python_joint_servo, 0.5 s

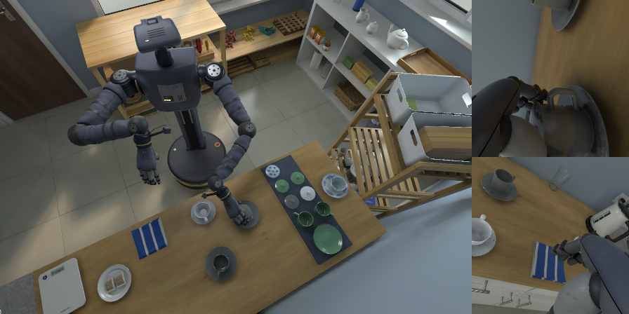R joints 91 31 -69 110 -119 101 -109, 530 -77 293, 0 0 -100, 100 0 0, 96, tips 15 -12 123, 21 106 124, 4 106 125, -13 107 122, -28 104 102. L joints 68 26 -79 68 16 -76 41, 715 275 58, 7 62 -79, -100 -1 -9, 96, tips 15 8 124, 21 -102 126, 4 -102 125, -13 -102 122, -28 -101 104. Torso joints 719. Base. Camera 971 201 1201, -45 7 -89, 14 99 1
right.servo_j([1.588, 0.533, -1.202, 1.928, -2.071, 1.760, -1.897])
right.gripper.move(0.096)
right.move_thumb(0.015, -0.012, 0.123)
right.move_index(0.021, 0.106, 0.124)
right.move_middle(0.004, 0.106, 0.125)
right.move_ring(-0.013, 0.107, 0.122)
right.move_little(-0.028, 0.104, 0.102)
left.servo_j([1.179, 0.460, -1.382, 1.188, 0.273, -1.333, 0.707])
left.gripper.move(0.096)
left.move_thumb(0.015, 0.008, 0.124)
left.move_index(0.021, -0.102, 0.126)
left.move_middle(0.004, -0.102, 0.125)
left.move_ring(-0.013, -0.102, 0.122)
left.move_little(-0.028, -0.101, 0.104)
torso.move(0.719)
base.move(0.000, 0.000, 0.000)

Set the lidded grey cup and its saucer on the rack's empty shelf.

left.servo_j([1.179, 0.461, -1.379, 1.189, 0.275, -1.334, 0.705])
left.gripper.move(0.083)
left.move_thumb(0.015, 0.001, 0.125)
left.move_index(0.021, -0.100, 0.126)
left.move_middle(0.004, -0.097, 0.125)
left.move_ring(-0.013, -0.097, 0.122)
left.move_little(-0.028, -0.097, 0.106)
